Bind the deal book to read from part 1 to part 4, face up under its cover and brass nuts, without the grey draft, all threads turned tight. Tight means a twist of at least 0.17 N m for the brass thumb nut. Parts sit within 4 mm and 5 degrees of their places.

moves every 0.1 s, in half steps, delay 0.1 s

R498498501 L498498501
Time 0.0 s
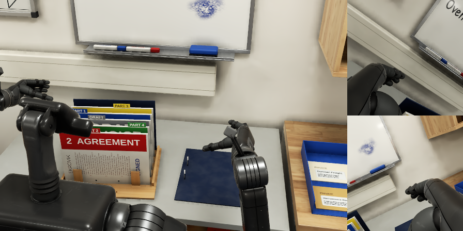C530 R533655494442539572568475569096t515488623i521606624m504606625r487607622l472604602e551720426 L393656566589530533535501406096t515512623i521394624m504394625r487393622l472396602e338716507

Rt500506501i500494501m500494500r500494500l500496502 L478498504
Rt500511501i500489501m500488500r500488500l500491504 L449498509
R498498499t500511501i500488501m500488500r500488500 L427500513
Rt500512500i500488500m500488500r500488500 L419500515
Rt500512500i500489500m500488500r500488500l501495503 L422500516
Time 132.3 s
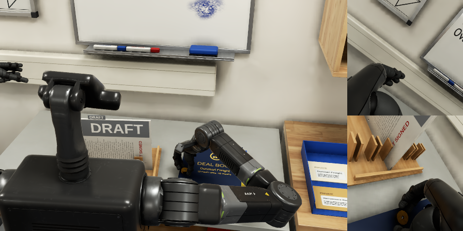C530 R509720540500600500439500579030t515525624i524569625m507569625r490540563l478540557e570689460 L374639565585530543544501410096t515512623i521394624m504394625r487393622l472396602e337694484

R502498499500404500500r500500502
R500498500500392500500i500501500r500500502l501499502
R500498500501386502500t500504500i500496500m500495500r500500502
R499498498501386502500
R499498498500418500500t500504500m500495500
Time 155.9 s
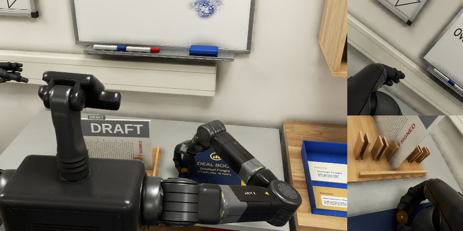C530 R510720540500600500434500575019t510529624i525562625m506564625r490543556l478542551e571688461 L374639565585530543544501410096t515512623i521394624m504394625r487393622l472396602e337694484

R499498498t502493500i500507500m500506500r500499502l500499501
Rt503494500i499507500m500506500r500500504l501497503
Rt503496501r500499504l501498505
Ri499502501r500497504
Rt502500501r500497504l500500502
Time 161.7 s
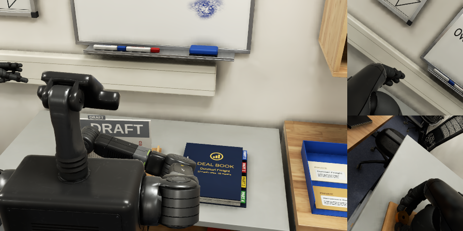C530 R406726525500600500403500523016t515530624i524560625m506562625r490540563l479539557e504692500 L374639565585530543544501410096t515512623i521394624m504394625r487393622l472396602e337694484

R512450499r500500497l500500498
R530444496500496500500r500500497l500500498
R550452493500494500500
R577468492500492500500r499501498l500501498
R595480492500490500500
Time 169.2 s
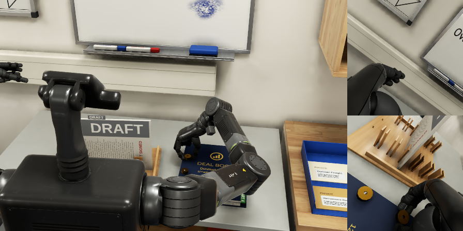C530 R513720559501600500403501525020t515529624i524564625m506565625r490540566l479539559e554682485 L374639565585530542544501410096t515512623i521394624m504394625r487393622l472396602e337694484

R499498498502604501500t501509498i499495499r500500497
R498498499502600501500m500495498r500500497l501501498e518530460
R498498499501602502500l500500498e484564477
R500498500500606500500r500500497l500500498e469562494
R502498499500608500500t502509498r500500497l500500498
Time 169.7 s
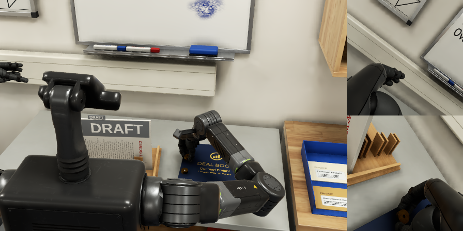C530 R513720559500600500464500593018t514531624i524563625m506564624r490540561l479540555e562690473 L374639565585530543544501410096t515512623i521394624m504394625r487393622l472396602e337694484

R502496499500600500500t502506498i500497499m500497499r500500499
R502496499499564498500t500501500i500499500m500499500r500500501l500500501
R502496499499514498500t499499500i500501500m500501500
R504498499500452500500t500499500i500502500m500502500
R503500497500408500500t500499500i500503500m500503500r500500501
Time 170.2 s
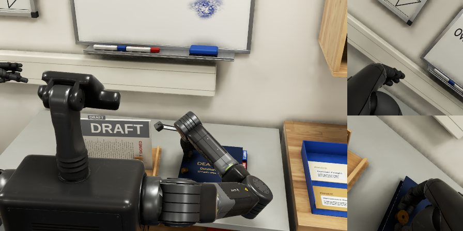C530 R512719559500600500513500599020t514528624i524564625m507565625r491540561l479540555e555696476 L374639566585530542544501410096t515512623i521394624m504394625r487393622l472396602e337694484

R503498497500394500500t500498500i500503500m500503500
R501498498501394502500i500502500e521468501
R501498498501394502500t500498500l500500501
R499496498501394502500t501498500i500502500m500501500r500500502l500500502
R498496499501390502500t501498500m500502500r500500503
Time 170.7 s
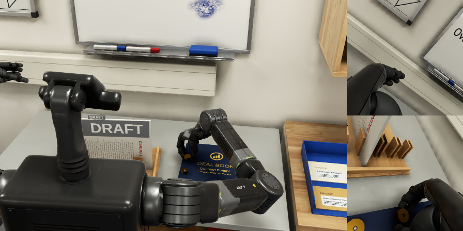C530 R513720559501600500428501569026t514526624i524567625m507568625r491540561l479540556e561690474 L374639565585530543544501410096t515512623i521394624m504394625r487393622l472396602e337694484

R499496498501388502500t501501501i500500501m500500501r499500504l500499504
R499498498501386502500t500504501i500497501m500496501
R499498498500388500500t500505500i500496500
R499496498500426500500t500505500i500494500m500495500
R499494498500478500500t500505499i500497499m500498499l501500500
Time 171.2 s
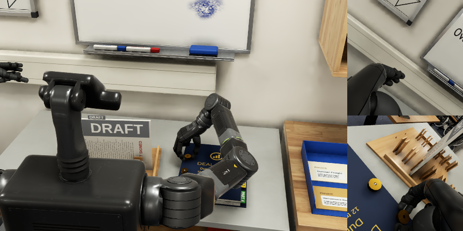C530 R513720559500600500403500477021t515529625i524565625m507565626r490540566l478539560e546682492 L374639566585530543544501410096t515512623i521394624m504394625r487393622l472396602e337694484

R503498497499536498500t501509498i499497499m500497499r500501498l501501498
R503498497499582498500t501513496i499496498m499496498r500500497
R503498495500604500500l501500497
R501498498502610499500i499494499m500495498r500500497l501500497e568530422
R499498498502610499500r500500497
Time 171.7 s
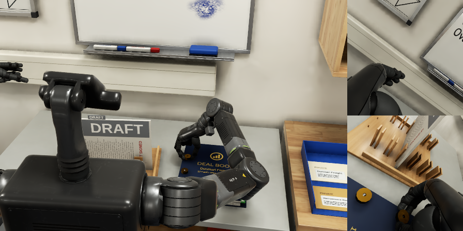C530 R513720559500600499405501531017t514532624i524564625m506564625r490540563l479539557e553686485 L374639565585530542544501410096t515512623i521394624m504394625r487393622l472396602e337694484

R499498498502606501500r500500497l500500498e527534447
R499498498502606501500r500500497l500500498e497552464
R500498500500606500500
R502498499500608500500t503510497r500501497l500501498
R502498499501608498500
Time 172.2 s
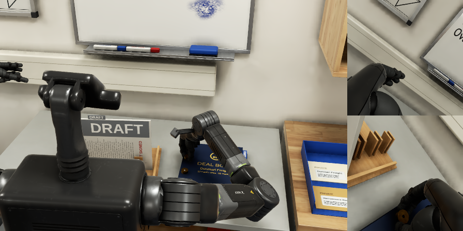C530 R513719559499600499472501596017t514531624i524563625m507563625r490540559l479540554e559695473 L374639565585530543544501410096t515512623i521394624m504394625r487393622l472396602e337694484

R501498498501584498500t501505499i499497499m500498499r500500499
R501496498500546500500t499500500i499500500m500501500r500499502l500499501
R502498499500488500500t499499500i500501500
R502498499499430498500t500499500i500502500m500502500r500500501
R503498497500398500500t500499500i500503500m500503500
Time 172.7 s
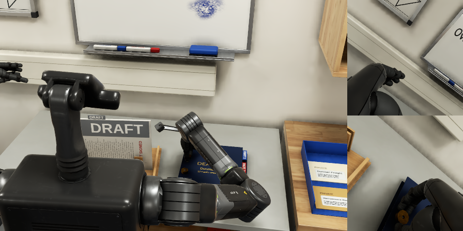C530 R513720559500600500507500600020t514529624i524564626m507565625r490540559l478540553e554699475 L374639566585530542544501410096t515512623i521394624m504394625r487393622l472396602e337694484

R503496497501390502500t500497500i500504500m500504500
R501498498501392502500t500495500i500504500m500504500r500500502l501500502
R500498500501392502500r500501503l501500504
R498496501501392502500t501497500r500500503
R498496499501390502500t501499500r500500502l500500504
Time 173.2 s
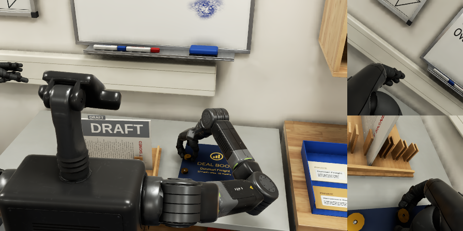C530 R513720559501600499421501561030t514524624i524569626m507570625r490540562l479539556e558692475 L374639565585530543544501410096t515512623i521394624m504394625r487393622l472396602e337694484

R499496498501388502500t501502500i500499500r500500504
R499496498501386502500t501507499i500497499m500498500r500500503l500500501
R499496498501402502500t500501500i500499500m500501500l500500501
R499496496500446500500t500504499i500498500m500498500l501500500
Rt499498500i500500501
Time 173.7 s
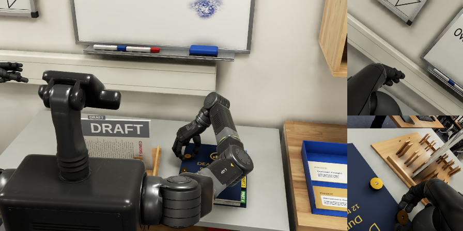C530 R513719559499600500404499473027t515527624i524568625m507570625r490540566l479539559e543682494 L374639566585530543544501410096t515512623i521394624m504394625r487393622l472396602e337694484

hold
Rt499498501
Rt500499500
Rt500501500i500496499m500499500
R502498499502502499500t500506500i500494500m500496501
R502498499502508499500t500505500i500495500
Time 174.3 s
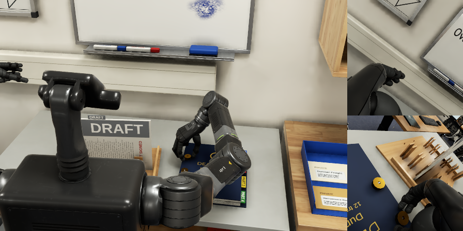C530 R513719559500600500404500471026t515525624i524567626m507567625r490540566l479539559e541680495 L374639565585530543544501410096t515512623i521394624m504394625r487393622l472396602e337694484

R501500498500542500500t500505500m500495500
R501500498500582500500t501503499i500498499m500499499
R501500498500604500500t501508497i499497498m500499498r500501498l500500498e573544425
R501498498500610500500t502511497i499495498m499497498r500500497
R501496498501608502500t501509497m499495498l500500497
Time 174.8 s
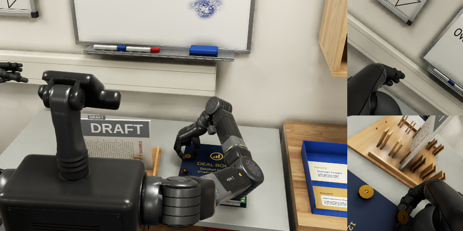C530 R513720559501600500402501521018t515530624i524562625m507564625r490540565l479539559e552688485 L374639565585530542544501410096t515512623i521394624m504394625r487393622l472396602e337694484

R499496498502608501500t502509498i499494499r500500497e533524446
R499496498502606501500r500500497l501500498e509534463
R500496500500606500500r500500497l501501498
R502498499500606500500i499494498r500500497l500501498
R502498499500608500500t501508498
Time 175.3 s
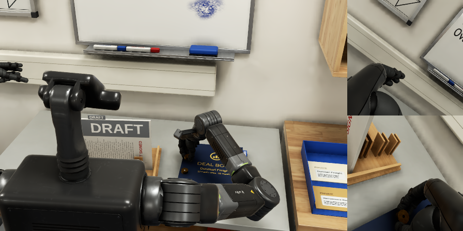C530 R513720559500600499463501593017t515531624i524562626m506564625r491540560l479540555e559695473 L374639565585530543544501410096t515512623i521394624m504394625r487393622l472396602e337694484

R502496499502584499500t500504499i499497499m500498499r500500499
R502496499502546499500t499500500i500501500m500501500r500500502l500500501
R501496498500488500500t500499500m500502500
R501498498498430499500t501499500i500502500m500502500r500500501
R503498497499398498500t501499500i500503500m500502500l501499500
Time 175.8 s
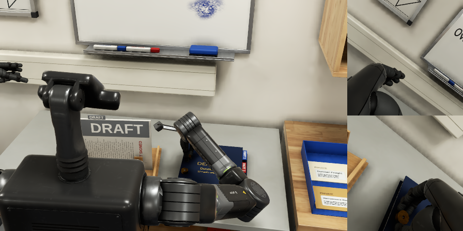C530 R512719559500600500514500599019t514529624i524563625m506565625r491540560l479540555e554699475 L373639566585530543544501410096t515512623i521394624m504394625r487393622l472396602e337694484

R503498497501390502500t500497500i500504500m500503500
R502498499501390502500t500495500i500506500m500504500r500500502l500500502
R500496500501394502500t500496500r499501504l500500503
R499498498501394502500l500499504
R499498498501390502500m501501501r500500502
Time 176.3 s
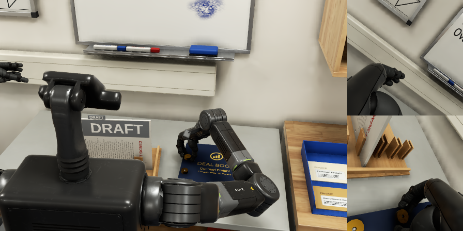C530 R513720559501600500428501569030t515524624i524569625m506569625r490540562l479540556e558692476 L374639565585530543544501410096t515512623i521394624m504394625r487393622l472396602e337694484

R499496498501388502500t500505500i500495500m501497501r500500502l500500502
R499496498501386502500m500496500
R499496498501404502500i500495500m500495500
R499496498500450500500t500504500i500495500m500495500
R501498498499506498500t500503499i499499499m500499499
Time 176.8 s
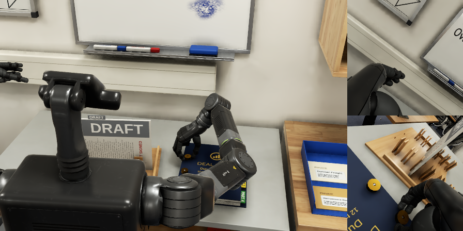C530 R513719559499600500402499479023t515528624i524565625m506566625r490541566l479539560e544682493 L374639566585530543544501410096t515512623i521394624m504394625r487393622l472396602e337694484

R503500497499560498500t501507498i499498499m500499499r500500498l500500498
R503500497499596498500t501511497i499497499m500498498r500500497l501500497e570544430
R503498495500610500500
R501498498502610499500i499495499m500495499r500500497l501501497
R499498498502608499500t502508498r500500497
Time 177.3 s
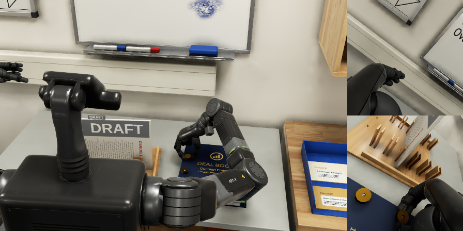C530 R513720559501600499405501531018t514531624i523563625m506565624r490541563l479539557e554688483 L374639565585530542544501410096t515512623i521394624m504394625r487393622l472396602e337694484

R499498498502606501500l500500498e519532454
R499498498502606501500m499495498r500500497l500500498
R499498498500606500500l500500498e485532491
R502498499500606500500r500501497l500501498
R502498499500602500500t501506499i500497499m500497499r500500499
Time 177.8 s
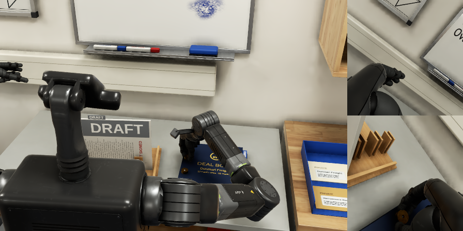C530 R513719559500600500471500596017t514531624i523563625m506564625r490540559l479540554e558696473 L374639565585530543544501410096t515512623i521394624m504394625r487393622l472396602e337694484

R502496499500566500500t500502500i500499500m500499500r500500501l500500501
R501498498499518498500t500499500i500501500m500501500
R501498498499458498500i500502500m500502500
R501498498500412500500t500499500i500503500m500503500
R503498497500392500500t500498500i500503500m500503500
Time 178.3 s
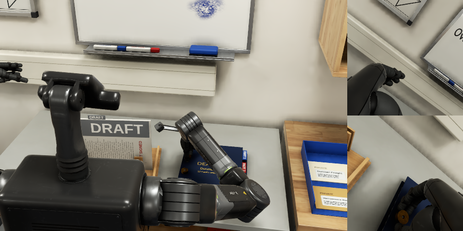C530 R512719559500600500507500600020t514529624i524564625m506565625r490541559l478540554e555699475 L373639566585530542544501410096t515512623i521394624m504394625r487393622l472396602e337694484

R504498499501390502500t500496500i500504500m500503500e523466500
R502498499501392502500t500497500r500500501l500499501
R500496500501398502500t500498500i500502500m500502500r500499504l501499503
R498496499501430504500t501499500i500501500l501499504
R499496498501470504500t501499500i500501500r500500504l500500504
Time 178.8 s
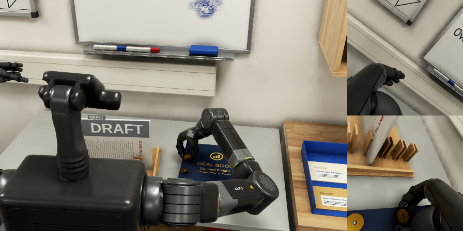C530 R513720559501600499422501562028t514525624i524568625m506569625r490540561l478539555e558691477 L374639565585530543544501410096t515512623i521394624m504394625r487393622l472396602e337694484

Rr500500502l500500502
Rt500499500m501500500r500500502l500500502
Rr500500502
hold
R500498500500482500500
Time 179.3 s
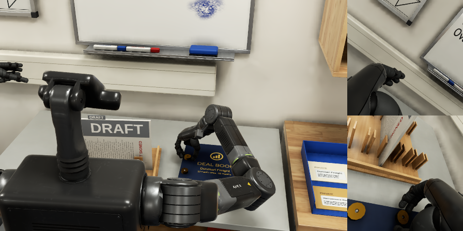C530 R513719559499600500414500551030t515524624i524569625m506570625r490540565l479539560e557691478 L374639565585530543544501410096t515512623i521394624m504394625r487393622l472396602e337694484

R499498498499440498500
R499498498499404498500t500504500i500496500m500496500
R500498500500390500500
R499496498501404502500t500504500i500496500m500496500
R499494496501448502500t500504500i500496500m500496500
